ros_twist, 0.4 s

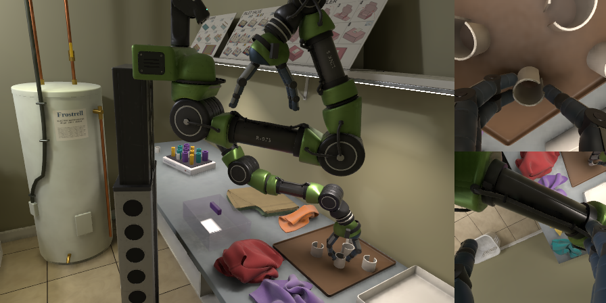R 233 -345 1479, 0 0 -100, 100 0 0, 126, tips 0 -75 146, 12 74 147, -12 74 147. L 617 -194 905, 0 0 -100, 89 -46 0, 30, tips 0 24 145, 12 -23 146, -12 -24 147. Base. Camera 37 -1031 1590, 15 94 -32, 99 -15 5

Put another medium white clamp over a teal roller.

right_twist: {linear: {x: 0.000, y: 0.000, z: 0.000}, angular: {x: 0.00, y: 0.00, z: 0.00}}
right_gripper: {position: 0.126}
right_thumb: {thumb_x: 0.000, thumb_y: 0.000, thumb_z: 0.000}
right_index: {index_x: 0.000, index_y: 0.000, index_z: 0.000}
right_middle: {middle_x: 0.000, middle_y: 0.000, middle_z: 0.000}
left_twist: {linear: {x: -0.049, y: 0.118, z: 0.179}, angular: {x: 0.00, y: -0.01, z: 0.11}}
left_gripper: {position: 0.015}
left_thumb: {thumb_x: 0.000, thumb_y: -0.004, thumb_z: -0.002}
left_index: {index_x: 0.000, index_y: 0.004, index_z: -0.001}
left_middle: {middle_x: 0.000, middle_y: 0.002, middle_z: -0.002}
cmd_vel: {linear: {x: 0.000, y: 0.000}, angular: {z: 0.000}}
